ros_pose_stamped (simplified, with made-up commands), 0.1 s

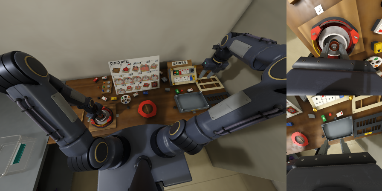R 381 -469 1117, 0 0 -100, -17 -98 0, 40. L 326 279 866, 0 0 -100, 87 -50 0, 33. Base. Camera 38 -11 1587, 49 -8 -87, -16 -99 0
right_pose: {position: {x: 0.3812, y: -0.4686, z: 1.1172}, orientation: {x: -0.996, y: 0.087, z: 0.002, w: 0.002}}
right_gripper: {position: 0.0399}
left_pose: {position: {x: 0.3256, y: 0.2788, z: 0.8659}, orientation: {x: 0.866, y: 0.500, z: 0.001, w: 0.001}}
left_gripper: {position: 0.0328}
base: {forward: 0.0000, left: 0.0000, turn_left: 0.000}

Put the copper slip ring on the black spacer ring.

right_pose: {position: {x: 0.3814, y: -0.4687, z: 1.1171}, orientation: {x: -0.996, y: 0.087, z: 0.002, w: 0.002}}
left_pose: {position: {x: 0.3254, y: 0.2786, z: 0.8634}, orientation: {x: 0.866, y: 0.500, z: 0.001, w: 0.000}}
left_gripper: {position: 0.0269}
